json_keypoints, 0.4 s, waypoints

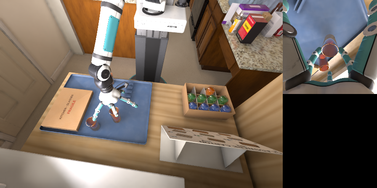R 681 -129 919, 16 15 -97, 97 -18 14, 158, tips 0 -118 127, 111 -36 129, 20 28 154, -69 95 129, -32 -10 154. Base. Camera 986 47 1552, -56 -6 -83, -14 99 2
{"arm": {"points": [661.1, -147.7, 1036.2, 594.2, -113.0, 907.2, 767.6, -145.9, 931.4], "thumb": [0.0, -118.4, 126.9], "index": [111.5, -36.0, 129.5], "middle": [20.2, 28.3, 153.7], "ring": [-69.0, 94.7, 129.3], "little": [-32.3, -10.3, 153.8]}, "base": [0.0, 0.0, 0.000]}

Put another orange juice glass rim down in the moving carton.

{"arm": {"points": [661.3, -126.5, 1033.4, 601.0, -84.1, 903.4, 772.4, -121.8, 933.6], "thumb": [0.0, -118.5, 126.8], "index": [111.4, -36.0, 129.5], "middle": [16.6, 25.0, 152.7], "ring": [-69.4, 95.1, 128.8], "little": [-28.1, -7.7, 152.8]}}
